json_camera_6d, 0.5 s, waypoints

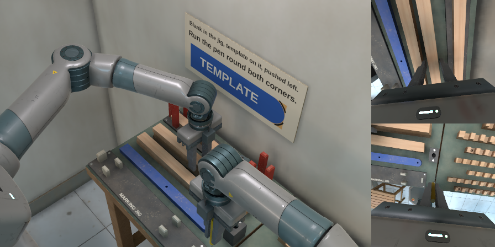R 65 265 1031, -1 70 71, 66 54 -52, 12. L 40 113 1298, 0 69 72, 74 -49 47, 44. Base. Camera 1861, -1 -70 -72
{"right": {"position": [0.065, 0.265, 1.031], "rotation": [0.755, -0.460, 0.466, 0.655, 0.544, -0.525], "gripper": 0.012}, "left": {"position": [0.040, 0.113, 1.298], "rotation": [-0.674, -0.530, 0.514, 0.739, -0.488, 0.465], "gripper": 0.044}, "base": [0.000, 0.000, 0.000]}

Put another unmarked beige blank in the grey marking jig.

{"right": {"position": [0.065, 0.265, 1.031], "rotation": [0.755, -0.460, 0.466, 0.655, 0.543, -0.525], "gripper": 0.000}, "left": {"position": [0.040, 0.113, 1.298], "rotation": [-0.674, -0.530, 0.514, 0.739, -0.488, 0.465], "gripper": 0.000}, "base": [0.000, -0.001, 0.000]}
